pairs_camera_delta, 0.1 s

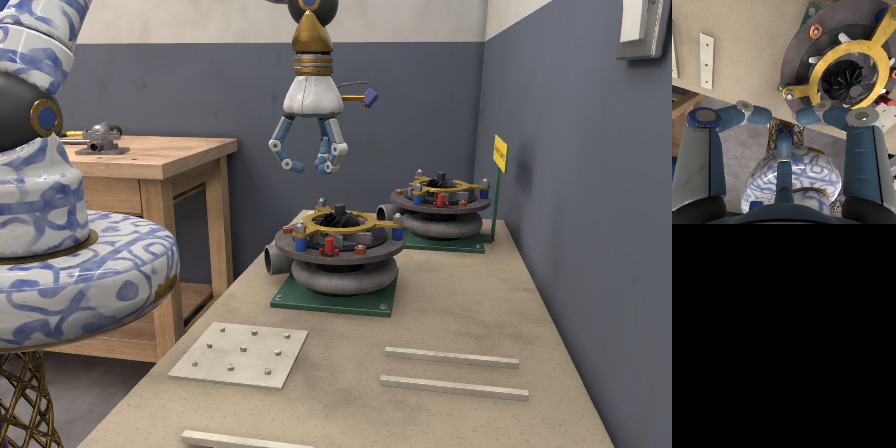R -35 -83 820, -1 96 29, -33 27 -90, 30, tips 0 -23 133, 20 11 132, -20 12 132. Base. Camera 317, 1 -96 -28

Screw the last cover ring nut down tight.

position x=-11 y=-26 z=-3 rotation rx=+0.1 ry=-22.1 rz=-6.5 grip=+4 thumb thumb_x=+0 thumb_y=-1 thumb_z=+0 index index_x=+2 index_y=+1 index_z=+1 middle middle_x=-2 middle_y=+1 middle_z=+0 | base forward=+0 left=+0 turn_left=+0.0
